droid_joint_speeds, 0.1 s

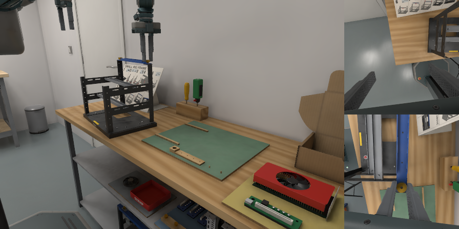R joints 124 26 -140 102 -62 55 158, 610 -190 1143, 0 0 -100, 97 -25 0, 24. L joints 108 68 -82 116 -72 109 -128, 472 400 1306, 0 0 -100, 0 -100 0, 128. Torso joints 869. Base. Camera -77 -1057 1219, 67 68 -31, 71 -70 0

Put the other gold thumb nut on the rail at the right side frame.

[0.00, 0.00, 0.00, 0.00, 0.00, 0.00, 0.00, 1.00, 0.00, 0.00, 0.00, 0.00, 0.00, 0.00, 0.00, 0.00, 0.000, 0.000, 0.000, 0.00]
